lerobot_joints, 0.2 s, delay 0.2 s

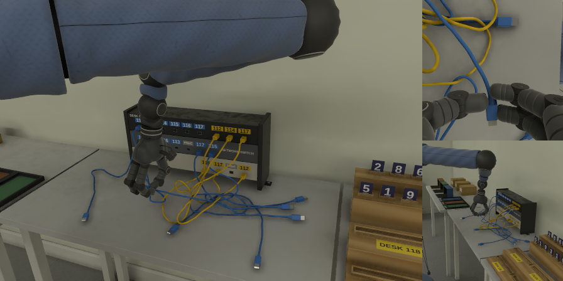R joints 90 49 -109 121 -68 -4 -3, 597 -218 85, -6 13 -99, -95 30 10, 4, tips 0 -17 158, 15 5 160, -15 15 160. Torso joints 723. Base. Camera -197 -680 624, 87 29 -39, 30 -95 -4
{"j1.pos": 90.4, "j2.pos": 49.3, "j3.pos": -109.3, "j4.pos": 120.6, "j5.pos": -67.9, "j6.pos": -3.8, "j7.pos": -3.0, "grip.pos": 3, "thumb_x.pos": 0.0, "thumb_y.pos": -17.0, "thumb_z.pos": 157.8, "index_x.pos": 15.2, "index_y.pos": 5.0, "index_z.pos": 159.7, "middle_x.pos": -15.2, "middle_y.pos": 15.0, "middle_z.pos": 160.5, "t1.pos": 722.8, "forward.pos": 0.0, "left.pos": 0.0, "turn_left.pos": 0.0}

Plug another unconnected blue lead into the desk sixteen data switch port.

{"j1.pos": 90.4, "j2.pos": 47.6, "j3.pos": -105.1, "j4.pos": 119.8, "j5.pos": -67.3, "j6.pos": -5.0, "j7.pos": 30.0, "grip.pos": 0, "thumb_x.pos": 0.0, "thumb_y.pos": 3.8, "thumb_z.pos": 144.9, "index_x.pos": 15.2, "index_y.pos": -11.5, "index_z.pos": 148.8, "middle_x.pos": -15.2, "middle_y.pos": -4.7, "middle_z.pos": 149.4, "t1.pos": 723.5, "forward.pos": 0.1, "left.pos": 0.0, "turn_left.pos": 0.0}
